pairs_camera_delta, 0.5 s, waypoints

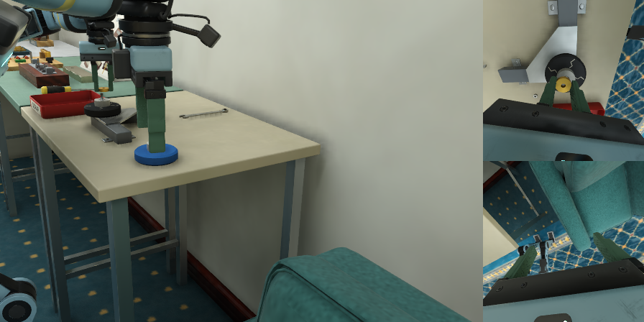R -130 -43 662, -3 94 35, 32 34 -88, 110. L -382 -205 1287, -4 94 35, -94 8 -32, 27. Base. Camera 380, 3 -94 -35

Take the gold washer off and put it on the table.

R: position x=+1 y=+0 z=+0 rotation rx=+0.0 ry=+0.0 rz=+0.1 | L: position x=+113 y=+8 z=-20 rotation rx=+0.1 ry=+0.0 rz=+0.0 grip=-27 | base forward=+0 left=+0 turn_left=+0.0
